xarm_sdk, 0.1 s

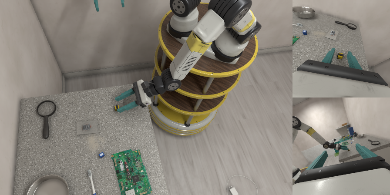R 358 -418 241, 72 69 -7, 68 -72 -13, 110. L 674 -135 43, 62 -59 -52, -69 -73 0, 49. Camera 1054 195 953, -45 -24 -86, -55 83 6
right.set_servo_cartesian([358.1, -417.6, 240.9, -118.6, -81.6, -17.5])
right.set_gripper_position(850)
left.set_servo_cartesian([673.6, -134.9, 43.4, -179.7, -58.5, -43.8])
left.set_gripper_position(378)

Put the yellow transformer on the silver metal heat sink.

right.set_servo_cartesian([358.2, -417.6, 240.8, -118.8, -81.7, -17.3])
left.set_servo_cartesian([677.5, -139.6, 31.5, -179.7, -58.5, -44.0])
